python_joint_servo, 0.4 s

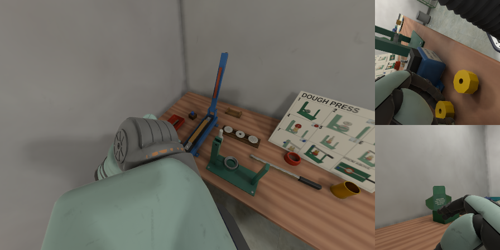R joints -17 41 7 119 58 -15 42, 428 -348 193, 65 60 -47, 76 -48 43, 81, tips 13 -10 103, 18 89 104, 3 90 105. L joints -37 20 48 102 114 -96 -86, 110 521 19, 29 20 -93, -57 82 0, 24, tips 13 -20 104, 18 -57 105, 3 -56 105. Torso joints 296. Base. Head 68 46. Camera 56 75 643, 20 64 -74, 93 -37 -7
right.servo_j([-0.304, 0.713, 0.130, 2.076, 1.011, -0.254, 0.741])
right.gripper.move(0.081)
right.move_thumb(0.013, -0.010, 0.103)
right.move_index(0.018, 0.089, 0.104)
right.move_middle(0.003, 0.090, 0.105)
left.servo_j([-0.648, 0.343, 0.830, 1.775, 1.987, -1.678, -1.496])
left.gripper.move(0.024)
left.move_thumb(0.013, -0.020, 0.104)
left.move_index(0.018, -0.057, 0.105)
left.move_middle(0.003, -0.056, 0.105)
torso.move(0.296)
base.move(0.000, 0.000, 0.000)
head.move(1.194, 0.808)

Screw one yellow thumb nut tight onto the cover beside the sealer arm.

left.gripper.move(0.006)
left.move_thumb(0.014, -0.034, 0.101)
left.move_index(0.017, -0.049, 0.103)
left.move_middle(0.003, -0.052, 0.104)
head.move(1.192, 0.808)
